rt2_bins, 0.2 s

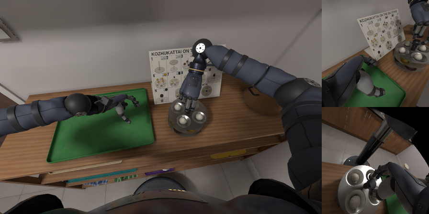R 451 -156 181, 0 0 -100, -92 38 0, 34, tips 15 24 123, 23 73 125, 6 74 125, -10 40 65, -21 39 59. L 441 104 152, -15 -48 -86, -95 31 0, 76, tips 15 -1 124, 24 -92 125, 6 -92 125, -10 -40 66, -21 -39 60. Base. Head -3 55. Camera 122 -4 640, 57 -3 -82, -6 -100 0

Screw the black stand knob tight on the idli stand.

0 128 128 120 128 128 128 166 128 127 128 128 128 128 128 127 128 129 128 128 127 128 128 128 128 128 128 128 128 53 128 128 128 128 128 128 128 128 128 128 128 128 128 128 128 128 128 128 128 128
